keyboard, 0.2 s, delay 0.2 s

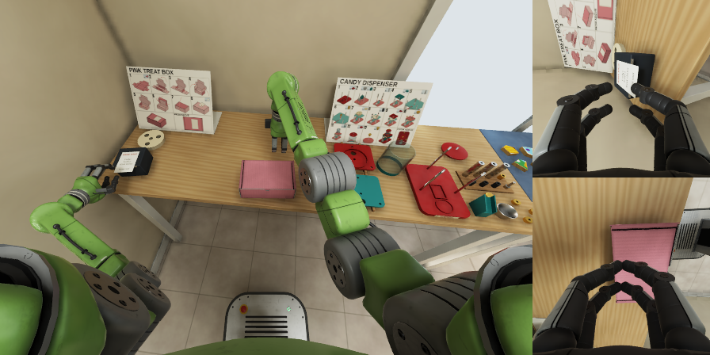R 49 576 545, 0 100 1, -2 1 -100, 0, tips 18 -4 146, 18 8 146, -18 6 147, -18 -7 147. L -598 618 448, -7 42 90, 4 91 -42, 25, tips 18 21 147, 18 -20 147, -18 -21 146, -18 21 146. Base. Head 0 55. Camera 1606, 0 82 57, 100 0 0

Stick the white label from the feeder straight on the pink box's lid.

R> thumb 0 -2 -1 ring 0 -1 -1 L> a1 f27 w10 i6
